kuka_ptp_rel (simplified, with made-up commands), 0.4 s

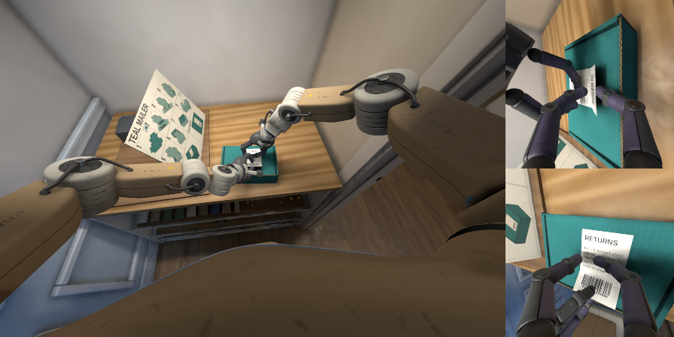R joints 80 9 -117 57 -35 14 -116, 504 -72 93, 14 42 -90, -9 -90 -44, 16, tips 0 -20 146, 0 13 144. L joints 62 4 -107 81 -10 -44 114, 450 -72 102, 59 -46 -66, -70 11 -70, 9, tips 0 15 145, 0 -11 146. Torso joints 632. Base. Head -10 58. Camera 82 -13 667, 52 -9 -85, -17 -99 0

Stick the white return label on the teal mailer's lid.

R: GRIP(57.4)
R: SET_index({index_x 0.0, index_y 4.2, index_z -0.7})
L: PTP_REL {A1 -0.01, A2 0.13, A3 -0.02, A4 0.12, A5 0.05, A6 0.01, A7 -0.04}
L: GRIP(6.7)
L: SET_thumb({thumb_x 0.0, thumb_y -1.3, thumb_z -0.1})
